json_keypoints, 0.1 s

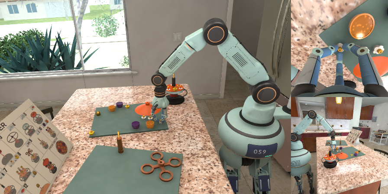R -102 -499 951, 0 1 -100, -82 -57 0, 14, tips 0 -13 147, 15 8 147, -14 8 147. Base. Camera 962 -527 1590, -91 -4 -42, -2 100 -6
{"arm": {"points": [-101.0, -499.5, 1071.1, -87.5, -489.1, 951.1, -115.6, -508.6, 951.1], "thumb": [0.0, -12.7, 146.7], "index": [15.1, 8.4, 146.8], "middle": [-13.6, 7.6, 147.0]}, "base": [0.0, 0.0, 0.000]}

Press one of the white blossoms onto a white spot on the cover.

{"arm": {"points": [-101.1, -499.5, 1069.2, -93.3, -493.1, 949.2, -109.8, -504.5, 949.2], "thumb": [0.0, 3.3, 137.8], "index": [-5.9, -3.7, 133.9], "middle": [7.5, -4.4, 133.1]}}
